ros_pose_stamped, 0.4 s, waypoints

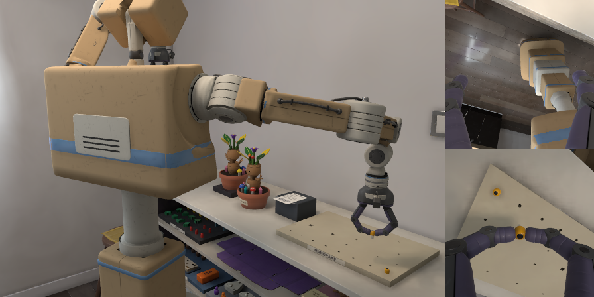R 321 -573 110, 1 -1 -100, -14 99 -1, 8, tips 0 -12 129, 0 12 130. L 403 244 505, 0 0 -100, 0 -100 0, 126, tips 0 75 146, 0 -74 147. Base. Camera -736 -706 565, 84 50 -20, 51 -86 -1
right_pose: {position: {x: 0.3206, y: -0.5728, z: 0.1096}, orientation: {x: -0.069, y: 0.998, z: -0.003, w: 0.003}}
right_gripper: {position: 0.0078}
right_thumb: {thumb_x: 0.0000, thumb_y: -0.0120, thumb_z: 0.1294}
right_index: {index_x: 0.0000, index_y: 0.0123, index_z: 0.1300}
left_pose: {position: {x: 0.4030, y: 0.2437, z: 0.5053}, orientation: {x: -1.000, y: 0.000, z: 0.001, w: 0.001}}
left_gripper: {position: 0.1261}
left_thumb: {thumb_x: 0.0000, thumb_y: 0.0745, thumb_z: 0.1460}
left_index: {index_x: 0.0000, index_y: -0.0741, index_z: 0.1465}
base: {forward: 0.0000, left: 0.0000, turn_left: 0.000}

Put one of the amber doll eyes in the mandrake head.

right_pose: {position: {x: 0.3206, y: -0.5728, z: 0.1369}, orientation: {x: -0.068, y: 0.998, z: -0.001, w: 0.000}}
right_gripper: {position: 0.0000}
right_thumb: {thumb_x: 0.0000, thumb_y: 0.0016, thumb_z: 0.1203}
right_index: {index_x: 0.0000, index_y: -0.0099, index_z: 0.1148}
left_pose: {position: {x: 0.4031, y: 0.2438, z: 0.5053}, orientation: {x: -1.000, y: 0.000, z: 0.001, w: 0.000}}
